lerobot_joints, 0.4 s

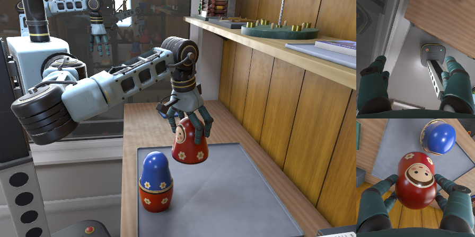R joints 90 118 -71 119 100 -94 -97, 303 -504 260, 22 2 -98, -15 99 -1, 67, tips 19 -41 131, 19 43 131, -19 42 131, -19 -41 131. L joints -1 118 23 116 125 -95 124, 363 326 337, 0 0 -100, 0 -100 0, 112, tips 19 66 131, 19 -66 131, -19 -66 131, -19 66 131. Torso joints 707. Base. Camera -102 -1002 588, 53 74 -41, 82 -58 2
{"right_j1.pos": 90.5, "right_j2.pos": 118.5, "right_j3.pos": -71.3, "right_j4.pos": 118.9, "right_j5.pos": 100.3, "right_j6.pos": -94.1, "right_j7.pos": -96.9, "right_grip.pos": 60, "right_thumb_x.pos": 18.9, "right_thumb_y.pos": -41.1, "right_thumb_z.pos": 130.7, "right_index_x.pos": 18.6, "right_index_y.pos": 42.5, "right_index_z.pos": 131.3, "right_middle_x.pos": -18.6, "right_middle_y.pos": 42.3, "right_middle_z.pos": 131.4, "right_ring_x.pos": -18.6, "right_ring_y.pos": -41.0, "right_ring_z.pos": 131.2, "left_j1.pos": -0.8, "left_j2.pos": 117.9, "left_j3.pos": 22.8, "left_j4.pos": 115.9, "left_j5.pos": 124.6, "left_j6.pos": -95.4, "left_j7.pos": 123.5, "left_grip.pos": 100, "left_thumb_x.pos": 18.6, "left_thumb_y.pos": 66.1, "left_thumb_z.pos": 131.1, "left_index_x.pos": 18.6, "left_index_y.pos": -66.1, "left_index_z.pos": 131.0, "left_middle_x.pos": -18.6, "left_middle_y.pos": -66.2, "left_middle_z.pos": 131.0, "left_ring_x.pos": -18.6, "left_ring_y.pos": 66.1, "left_ring_z.pos": 131.0, "t1.pos": 707.5, "forward.pos": 0.0, "left.pos": 0.0, "turn_left.pos": 0.0}

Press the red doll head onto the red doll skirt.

{"right_j1.pos": 96.3, "right_j2.pos": 131.2, "right_j3.pos": -66.7, "right_j4.pos": 133.3, "right_j5.pos": 109.2, "right_j6.pos": -101.2, "right_j7.pos": -100.3, "right_grip.pos": 47, "right_thumb_x.pos": 18.7, "right_thumb_y.pos": -28.4, "right_thumb_z.pos": 129.6, "right_index_x.pos": 18.6, "right_index_y.pos": 22.5, "right_index_z.pos": 129.3, "right_middle_x.pos": -18.6, "right_middle_y.pos": 22.2, "right_middle_z.pos": 129.4, "right_ring_x.pos": -18.6, "right_ring_y.pos": -22.0, "right_ring_z.pos": 129.2, "left_j1.pos": -0.8, "left_j2.pos": 117.9, "left_j3.pos": 22.9, "left_j4.pos": 115.8, "left_j5.pos": 124.6, "left_j6.pos": -95.4, "left_j7.pos": 123.5, "left_grip.pos": 100, "left_thumb_x.pos": 18.6, "left_thumb_y.pos": 66.1, "left_thumb_z.pos": 131.1, "left_index_x.pos": 18.6, "left_index_y.pos": -66.1, "left_index_z.pos": 131.0, "left_middle_x.pos": -18.6, "left_middle_y.pos": -66.2, "left_middle_z.pos": 131.0, "left_ring_x.pos": -18.6, "left_ring_y.pos": 66.1, "left_ring_z.pos": 131.0, "t1.pos": 706.9, "forward.pos": 0.0, "left.pos": -0.1, "turn_left.pos": 0.0}
